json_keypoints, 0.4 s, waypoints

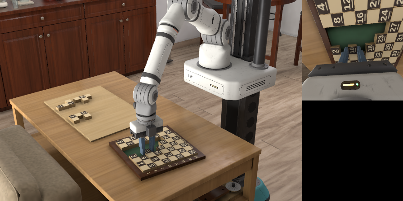R 642 247 31, 0 0 -100, -99 14 0, 26. Base. Camera 1389 1277 835, -54 -72 -43, -80 60 -2
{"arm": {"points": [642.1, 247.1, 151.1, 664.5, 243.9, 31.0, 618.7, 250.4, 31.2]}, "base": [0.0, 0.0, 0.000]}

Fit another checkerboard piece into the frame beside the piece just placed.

{"arm": {"points": [642.1, 248.0, 147.1, 669.5, 244.2, 27.0, 613.7, 252.1, 27.2]}, "base": [0.2, 0.0, 0.000]}
